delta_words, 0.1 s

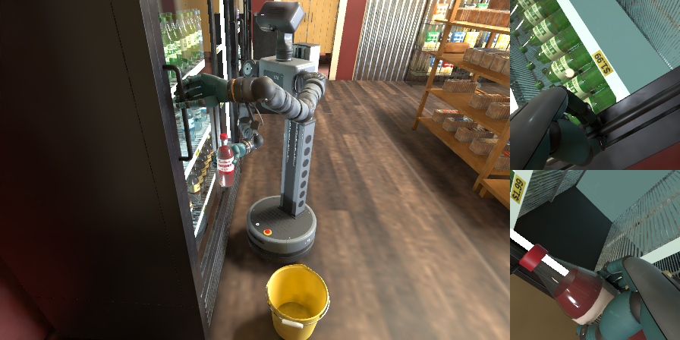R -119 549 920, -11 6 -99, -99 0 11, 54, tips 15 12 124, 21 80 125, 4 81 125, -13 84 121, -28 82 109. L -197 242 703, -89 12 -44, 45 0 -89, 0, tips 16 -34 124, 21 -49 123, 7 -50 122, -12 -49 121, -27 -53 110. Camera 1411, 0 54 84, 100 0 0

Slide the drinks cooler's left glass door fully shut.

R up 1 near 1 tipaway 0 close 15t503539490i500480497m500489497r501495499l501498500 L right 3 near 6 ccw 1 close 1t503471488i498523486m498508495r501503499l501504498
